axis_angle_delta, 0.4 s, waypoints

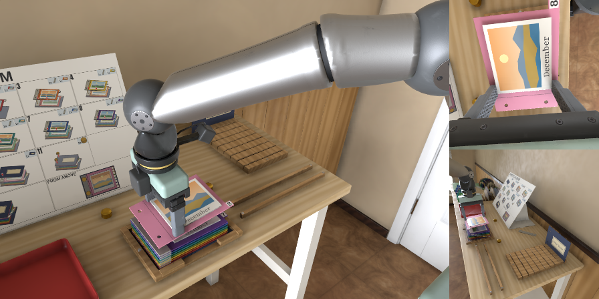R 496 444 84, 9 -11 -99, -100 1 -9, 87. Camera 51 685 536, 65 -54 -53, -61 -79 6

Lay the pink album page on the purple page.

position: 0.0 0.0 -1.5; rotation: 0.29 0.32 -0.90 0.6; gripper: 7.7
